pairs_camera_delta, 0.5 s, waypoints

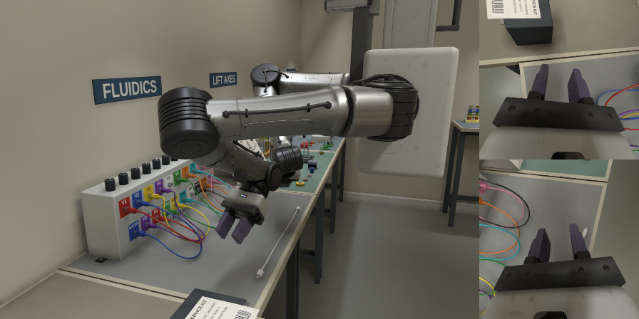R 139 65 1191, 1 36 93, 100 -3 0, 36. L -22 167 812, -47 74 -47, -80 -14 59, 36. Base. Camera 494, -2 -97 -25

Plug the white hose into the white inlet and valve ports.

R: position x=+65 y=+65 z=+49 rotation rx=+1.5 ry=+21.5 rz=+5.4 | L: position x=+69 y=+65 z=+42 rotation rx=-1.4 ry=-16.3 rz=-4.0 | base forward=+0 left=+0 turn_left=+0.0
